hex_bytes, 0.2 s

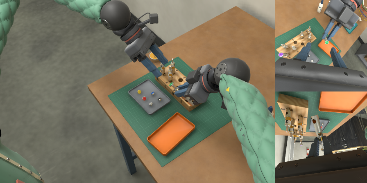R 54 728 583, -60 71 37, -46 7 -88, 13. L -3 668 637, 58 74 -35, -33 -18 -93, 60. Camera 869, -9 77 63, 99 11 0

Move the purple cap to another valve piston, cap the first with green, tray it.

8628E2884796999572FFA76B7686A07FC7F96E6748
